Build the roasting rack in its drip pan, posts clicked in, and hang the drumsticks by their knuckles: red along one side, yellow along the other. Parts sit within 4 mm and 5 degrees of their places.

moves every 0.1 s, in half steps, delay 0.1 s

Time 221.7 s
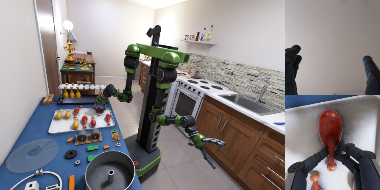C522 R426655498488599507593509535012t500483645i512516646m488508646e477645569 L614620375548492412504600493126t500575645i512426647m488426647e550645493

hold
Rt500516494i500486495m500487494
hold
Rt500516493i500486495
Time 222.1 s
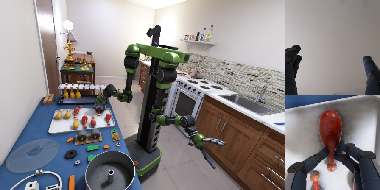C522 R426655498488599507593509535011t500483644i512516646m488508646e477645569 L614620375548492412504600493126t500575645i512426647m488426647e550645493

R500484500t500517493i500486495m500486494
R500460500t500518492i500485494
R488432501494500502500
R464416502482500503500i500484494m500485493
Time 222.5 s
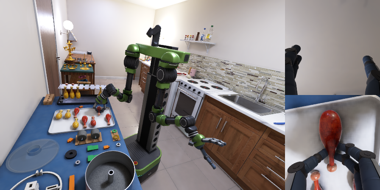C522 R426653498488599507593509535011t500483644i512516646m488508646e477645568 L614620375548492412504600493126t500575645i512426647m488426647e550645493

R440412504470500504500t500520491i500483493
R419422507460500505500t500521490i500482493m500483492
R411432512453498507500
R409440514451498509500
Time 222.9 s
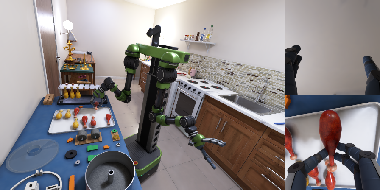C522 R418640498487599494593515534011t500484644i512515646m488508646e473645563 L614620375547492412504600493126t500575645i512426647m488426647e550645493

R413442518449498511500
R416440520449498513500
R422438527449498513500
R426436531449498511500
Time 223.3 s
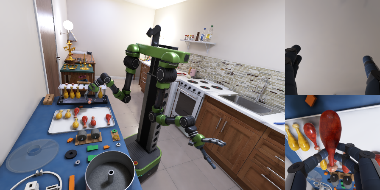C522 R404631499483593467592527529011t500484644i512515646m488507646e472645566 L614620375547492412504600493126t500575645i512426647m488426647e550645493

R429434539449500511500
R435428546447500510500
R438424556447502508500
R443418566447504508500
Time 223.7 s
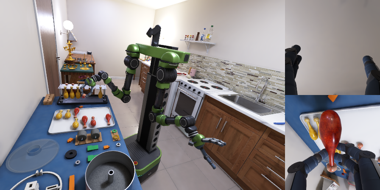C522 R392620504478579443589540521011t500484644i512515646m488507646e472645569 L614620375547492412504600493126t500575645i512426647m488426647e550645493

R447412577449506507500
R452408589449506507500
R459408599452506505500
R465410610452504505500
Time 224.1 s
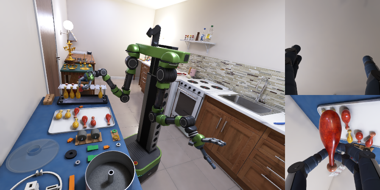C522 R383606514474559424588547506011t500484644i512515646m488507646e470645571 L614620375547492412504600493126t500575645i512426647m488426647e550645493

R468416618454504503500
R467426626458504499500
R465444632460504495500
R461464638465504490500
